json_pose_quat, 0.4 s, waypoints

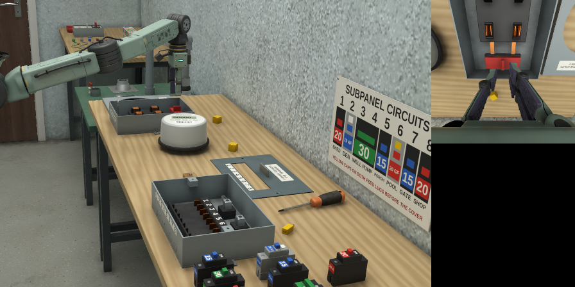R 841 289 948, -1 1 -100, -9 100 1, 24. Base. Camera 498 -1709 1473, 23 91 -34, 97 -23 3
{"arm": {"position": [0.841, 0.289, 0.948], "rotation": [0.003, 0.047, -0.999, -0.003], "gripper": 0.024}, "base": [0.000, 0.000, 0.000]}

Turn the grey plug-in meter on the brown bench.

{"arm": {"position": [0.841, 0.278, 0.948], "rotation": [0.003, 0.021, -1.000, -0.003], "gripper": 0.064}}
